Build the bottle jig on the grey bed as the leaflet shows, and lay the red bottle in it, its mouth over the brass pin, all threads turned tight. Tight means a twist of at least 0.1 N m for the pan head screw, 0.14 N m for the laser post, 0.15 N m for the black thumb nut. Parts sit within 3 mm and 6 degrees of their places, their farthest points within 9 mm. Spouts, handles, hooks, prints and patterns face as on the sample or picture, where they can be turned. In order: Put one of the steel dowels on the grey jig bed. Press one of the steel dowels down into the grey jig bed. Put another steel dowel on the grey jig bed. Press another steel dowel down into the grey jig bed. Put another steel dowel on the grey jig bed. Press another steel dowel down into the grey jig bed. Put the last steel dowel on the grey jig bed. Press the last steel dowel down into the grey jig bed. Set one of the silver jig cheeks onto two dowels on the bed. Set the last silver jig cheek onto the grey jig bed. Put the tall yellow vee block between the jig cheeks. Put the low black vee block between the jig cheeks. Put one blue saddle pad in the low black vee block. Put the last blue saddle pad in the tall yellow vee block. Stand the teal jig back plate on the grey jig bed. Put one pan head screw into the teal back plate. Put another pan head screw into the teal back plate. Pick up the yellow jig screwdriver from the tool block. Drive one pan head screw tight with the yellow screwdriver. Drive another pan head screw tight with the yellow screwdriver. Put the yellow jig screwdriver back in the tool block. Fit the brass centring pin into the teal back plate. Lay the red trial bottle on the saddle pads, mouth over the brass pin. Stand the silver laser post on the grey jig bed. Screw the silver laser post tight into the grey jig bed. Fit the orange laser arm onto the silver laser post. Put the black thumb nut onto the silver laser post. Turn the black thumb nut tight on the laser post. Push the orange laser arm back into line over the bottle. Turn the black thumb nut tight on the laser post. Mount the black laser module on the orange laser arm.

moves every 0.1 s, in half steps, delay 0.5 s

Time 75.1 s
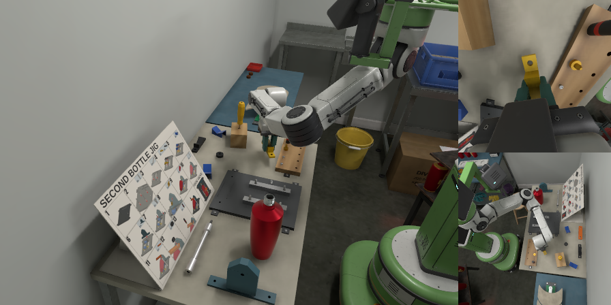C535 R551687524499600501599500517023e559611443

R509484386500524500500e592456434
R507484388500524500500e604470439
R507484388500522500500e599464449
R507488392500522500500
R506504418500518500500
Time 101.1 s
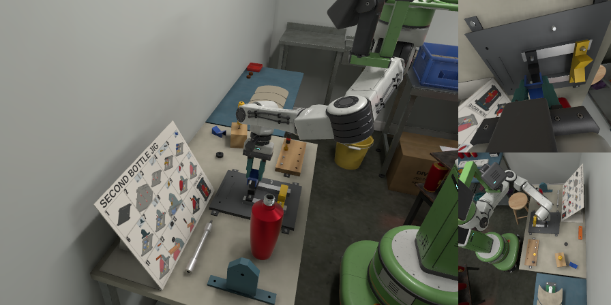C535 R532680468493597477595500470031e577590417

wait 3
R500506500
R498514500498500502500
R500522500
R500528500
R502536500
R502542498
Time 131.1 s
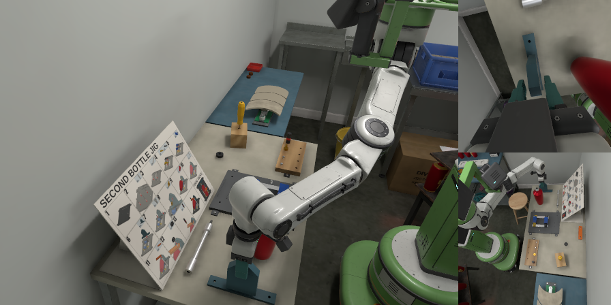C535 R518674374500600500529500596040e590601412

R500510500
R500506500
R500504500
hold
hold
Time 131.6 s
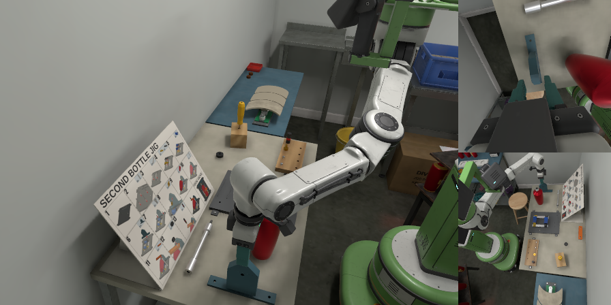C535 R517663374500600500529500596040e592597410

hold
hold
hold
R500520500
R502540500
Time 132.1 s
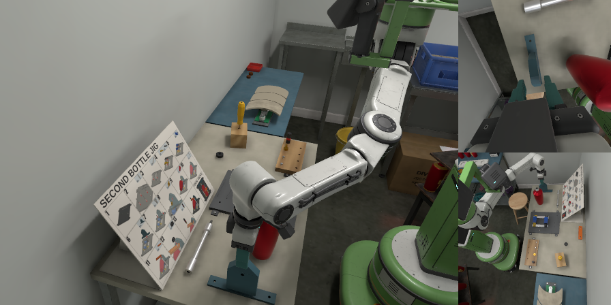C535 R517665374500600500529500596040e591598410

R502550502
R502544500
R500526500
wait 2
R502500500500500500460
hold
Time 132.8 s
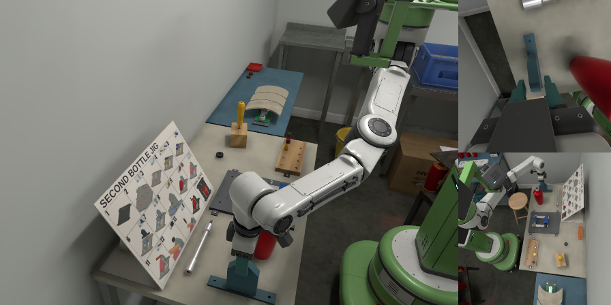C535 R518673374500600500529500596040e590601412

hold
hold
hold
hold
hold
hold
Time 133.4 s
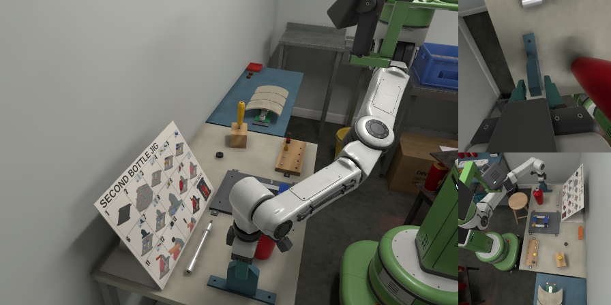C535 R518675373500600500529500596040e589602413

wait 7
R500498500500500500516
hold
hold
hold
hold
hold
hold
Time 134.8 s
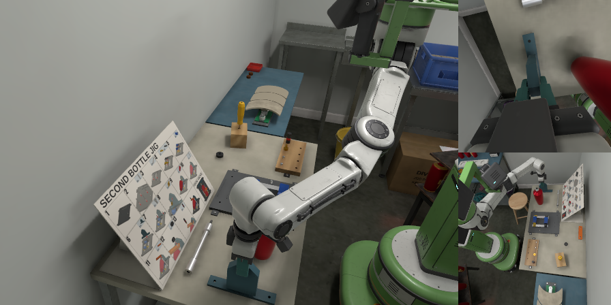C535 R518675374500600500530500596024e589602413

hold
R500496502
R498492502500500500460
R498492500
hold
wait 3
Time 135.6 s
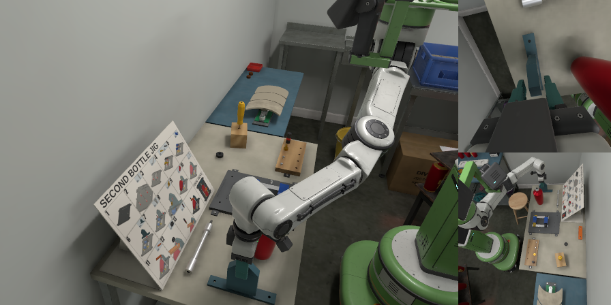C535 R518675374500600500530500596040e589602413

hold
hold
R500474502
R496452508500504500500
R483446530500514500500e504474490
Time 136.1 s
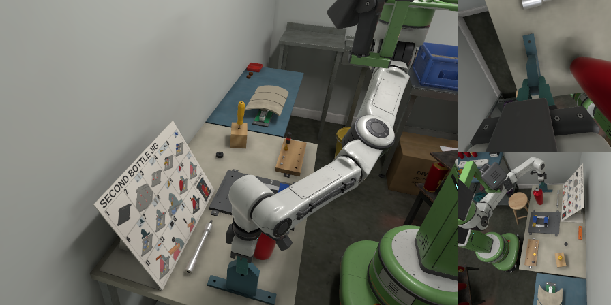C535 R517674374500600500530500596020e589602413

R471462553500526500500
R460476571500534500500
R458484577500538500500
R456486579500540500500
R456488579502538500500
R458488579502538500500
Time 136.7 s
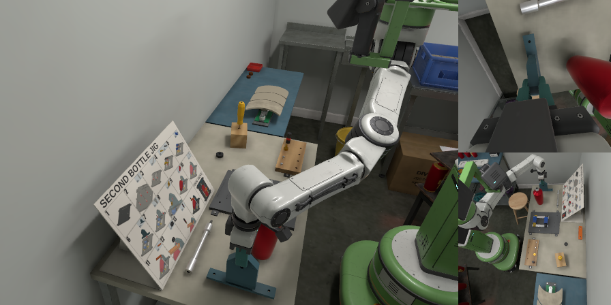C535 R516667376500600500534500594020e591599411

R460488581500538500500
R468488581500538500500e480492511
R478490581500538500500
R494492582500538500500
R504494586500538500500
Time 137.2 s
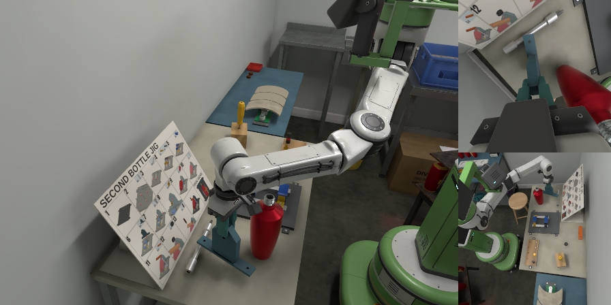C535 R505664396500600500563500578020e585599414

R514496586500538500500
R516496588502538500500e504506500
R518496588502538500500e498504502
R518496588500538500500e496504504
R518496588500538500500e492504506
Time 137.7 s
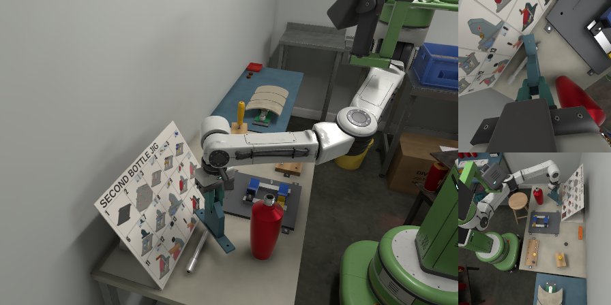C535 R498662418500600500586500551020e580599417

R518496588500538500500e488504510
R518496588500540500500e486504512
R518496588502540500500e480502515
R518496586502538500500e478504517
R516500582500534500500e475504519
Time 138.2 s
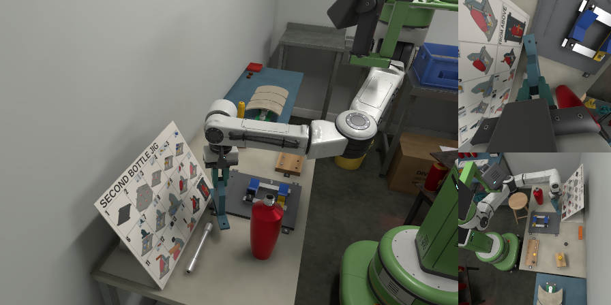C535 R502662441500600500598500518020e581601417

R512512562500526500500e480506517
R507524536500516500500
R504524512
R500514504
R500504500
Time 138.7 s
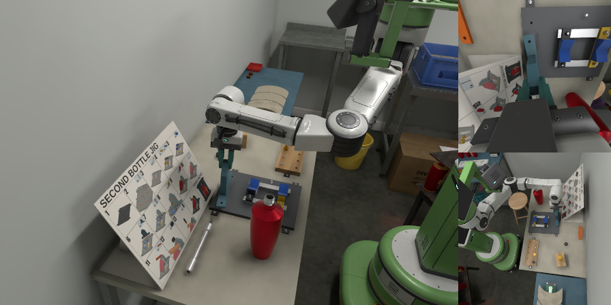C535 R506662464500600500599500483020e577602420

R500500500
hold
hold
hold
hold
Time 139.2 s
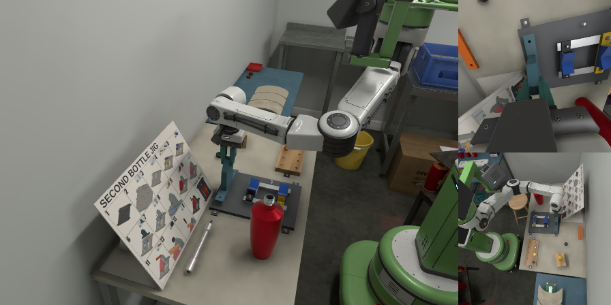C535 R508667473500600500595500470020e574605423

hold
R500502500
R500508500
R500512500498500500500
R500512500
hold
R502500500
hold
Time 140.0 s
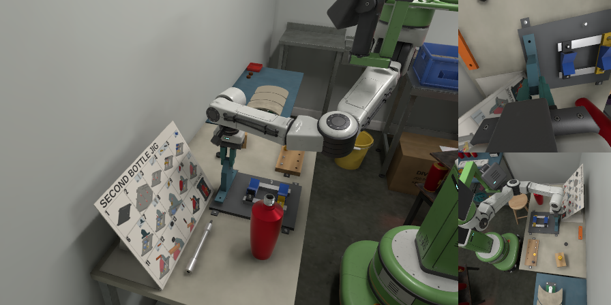C535 R508668473500600500595500470020e574605424

hold
hold
R500502500500500500520
hold
hold
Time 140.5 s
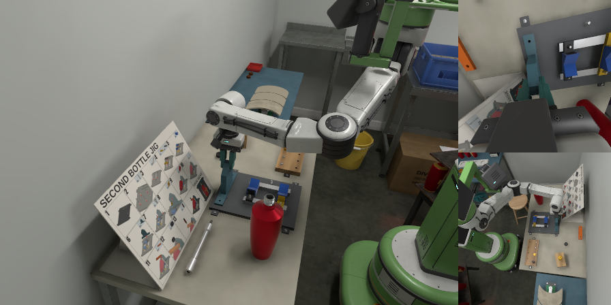C535 R508671473500600500595500470020e574607424

hold
hold
hold
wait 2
R502474502
R506450504500500500482
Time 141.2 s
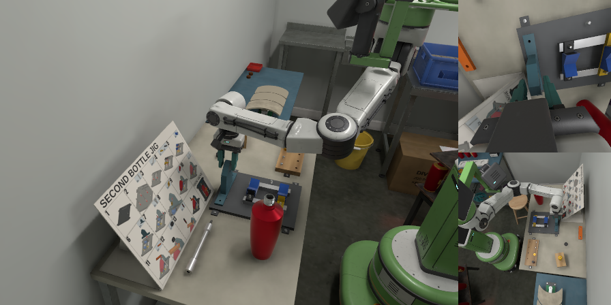C535 R508671473500600500595500470040e574607424

R524444515498500500500
R545452529496500502500
R569464544494500502500e506482488
R585474552492500502500
R591482556492500502500
R591490558492500500500
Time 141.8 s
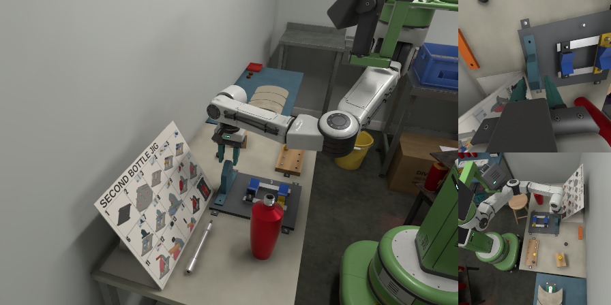C535 R509665474500600500595500470040e574605423

R591500558492500500500e486506514
R589510558492500502500e472484517
R587528554492500502500e469494523
R581546550492500502500
R571564544492500502500
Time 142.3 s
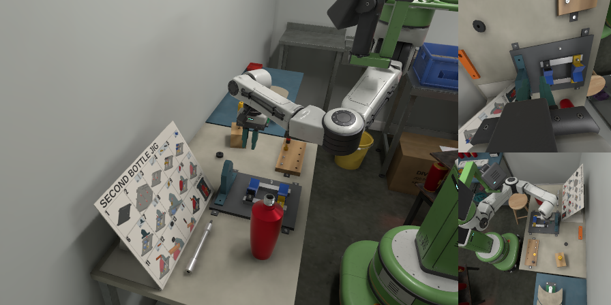C535 R529657486497600493595501470022e576602421

R563576540492500502500
R555580535494500502500
R547578529494500502500
R532564519496500500500
R516548510
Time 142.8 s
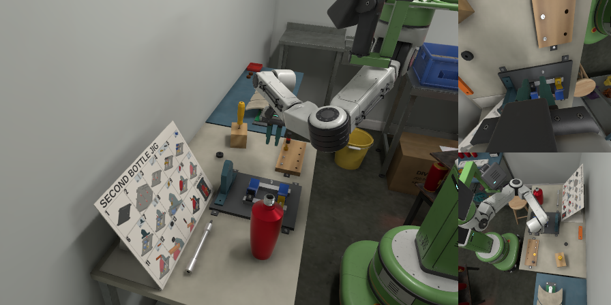C535 R551664500495599486595501470022e570603426

R506530504
R502516502
R500506500
R500504500
hold
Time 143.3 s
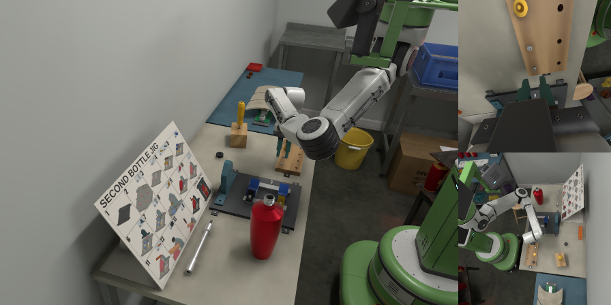C535 R562684508494598480595500470022e568617436

hold
hold
hold
hold
R500522498
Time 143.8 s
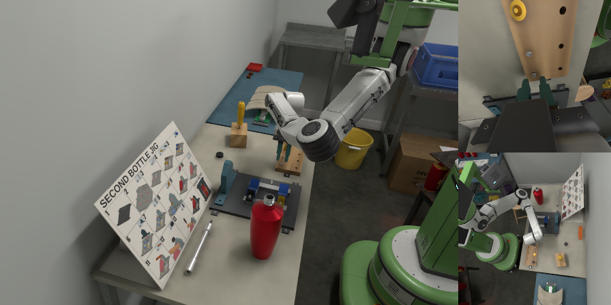C535 R563687508494598480595500470022e568619437

R500540498498500502478
R500532498
hold
hold
hold
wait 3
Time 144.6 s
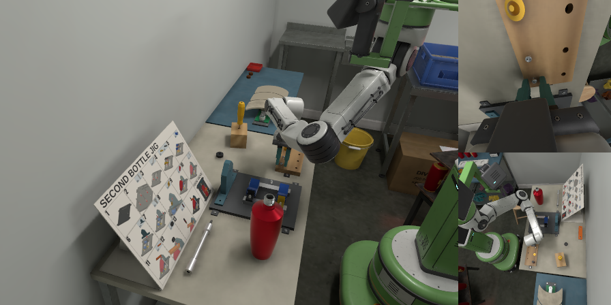C535 R563693508493598480595500470022e569621438

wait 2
R500476500
R494454498
R468454489
R441470478
R419486470
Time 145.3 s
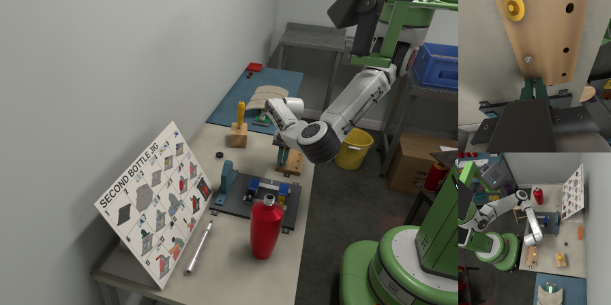C535 R563693508493598480595500470010e569621438

R407494466
R401498463
R401498463
R401498463
R403498464
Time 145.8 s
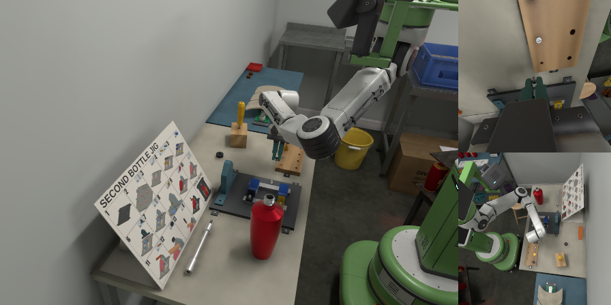C535 R554685505493598480595500470010e567615436

R405502466
R415506468
R443516479
R472526489
R492524498
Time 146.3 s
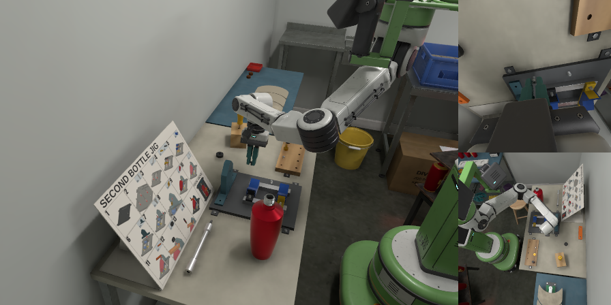C535 R528684495494598480595500470010e565608433

R498516500
R502508500
R502504502
hold
hold
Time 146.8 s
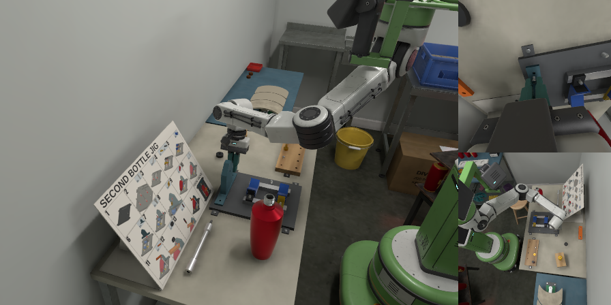C535 R513688489494598480595500470010e563608436

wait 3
R502502498
R502506498
R502510500
R500510500
hold
hold
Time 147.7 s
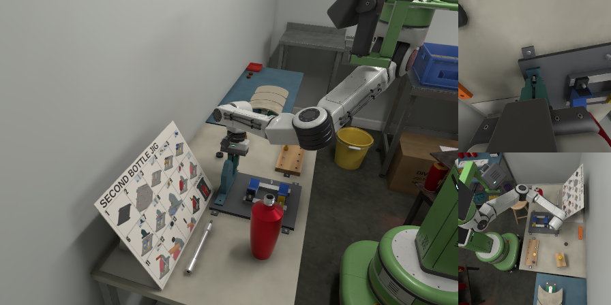C535 R513690489493598480595500470010e563609437

hold
R500506500
R500510500
hold
R500502500
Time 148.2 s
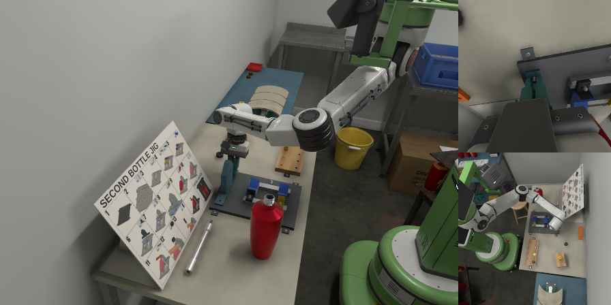C535 R513692489493598480595500470010e563610437

hold
hold
R502500500500500500512
hold
hold
hold
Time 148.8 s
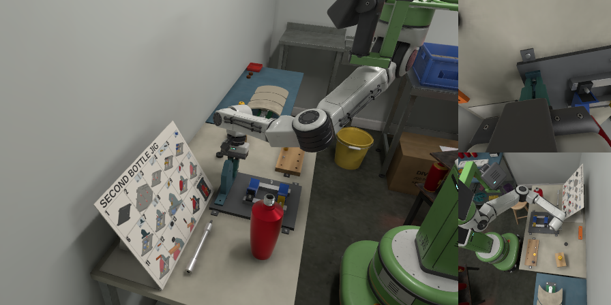C535 R513693489493598480595500470010e563611437

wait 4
R504478508
R514456516502500498500e492476494
R543458531508500496500
R573474544514500494500
R593486554518500494500
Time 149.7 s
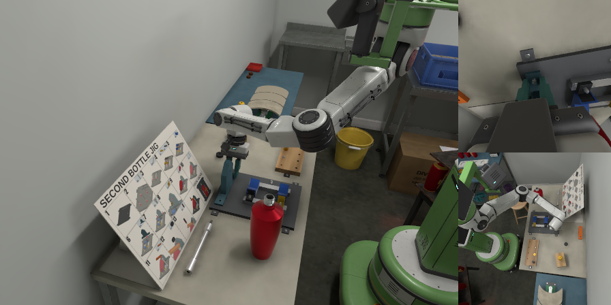C535 R513693489493598480595500470022e563611437

R597490556518500494500
R599492559518500494500
R599490559520500493500
R599490559520500493500
R599490559520500493500
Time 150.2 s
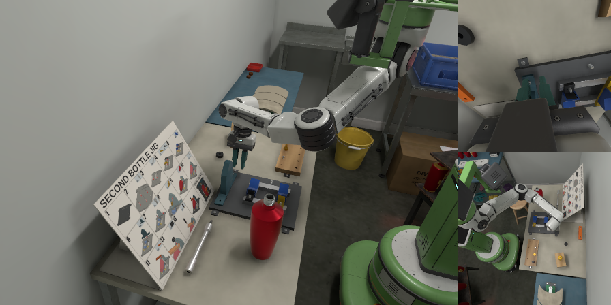C535 R522686495495599485595500470022e565609434

R599490559520500493500e526532499
R591494552518500492500
R567510538512500494500
R537524521508500496500
R516524508
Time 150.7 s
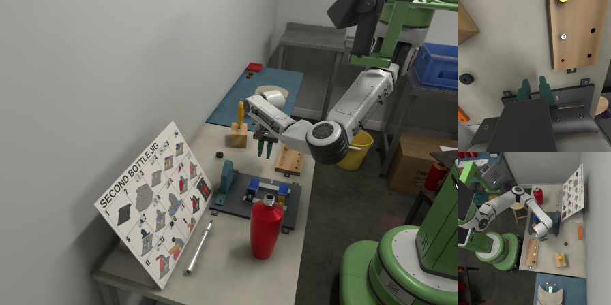C535 R547683510500600502595500470022e573617431

R504518502
hold
R500504500
R500502500
hold
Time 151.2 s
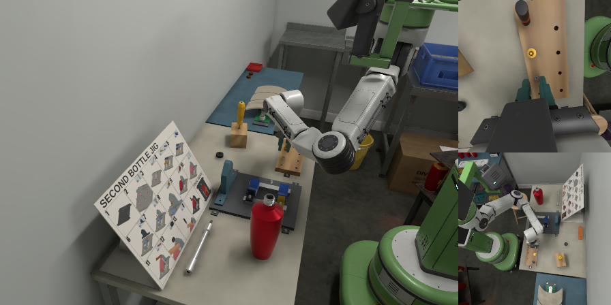C535 R567685522505599516595500470022e580625431

hold
hold
hold
R500522500500500502500
R500540500500500502478
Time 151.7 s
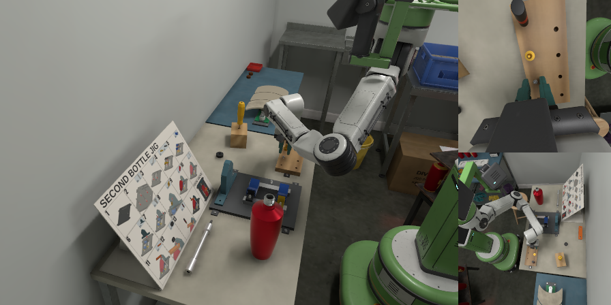C535 R567687522506598516595500470022e581626432

R500532498
hold
hold
hold
hold
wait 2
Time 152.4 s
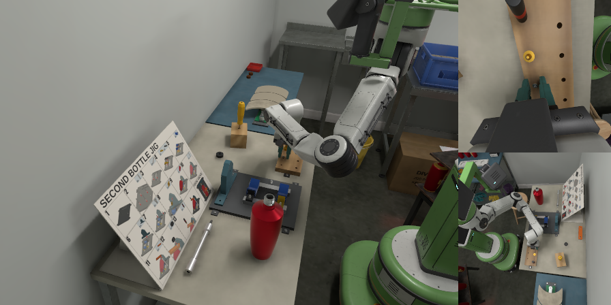C535 R567693522505599516595500470022e582628432

R498472500
R494446496
R479434477
R461434459
R445434445
R438434436
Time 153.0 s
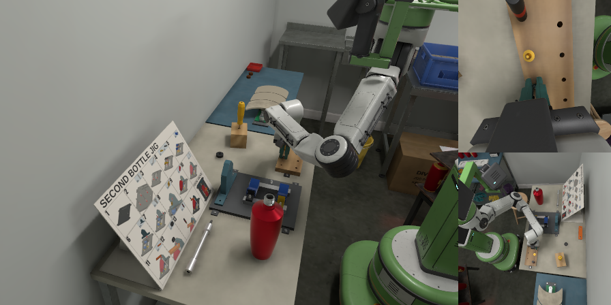C535 R567693522505599516595500470010e582628432

R434436432
R432436432
R430442430
R428452426
R424468422
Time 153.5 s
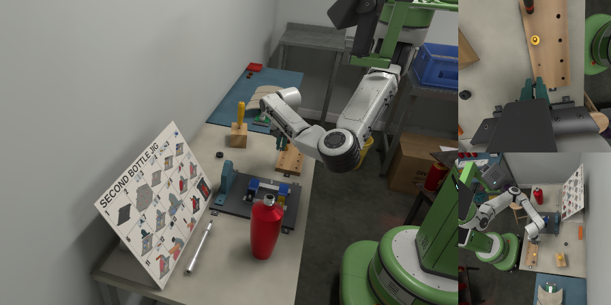C535 R560677515505599516595500470010e580618426

R422480420
R420492418
R420498418
R420500420
R420500420e482480506
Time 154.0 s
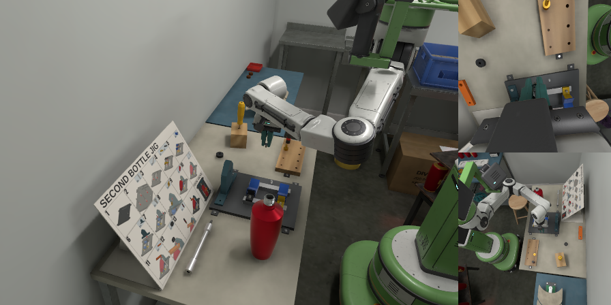C535 R542662496505598517595500470010e583605417

R420506418
R424516422
R440548438
R457580457
R479602479e489544524
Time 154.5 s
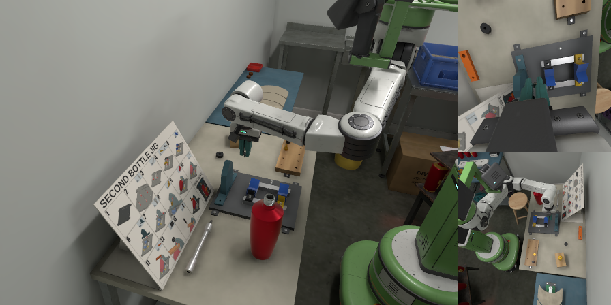C535 R521659475505598517595500470010e583600415

R492606494e493546524
R500590502e497540520
R502566502
R502540502
R500522502
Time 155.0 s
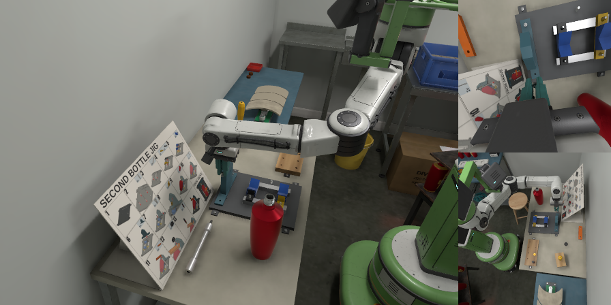C535 R503668457505598517595500470010e578602420

R500510500
hold
hold
hold
R500500500
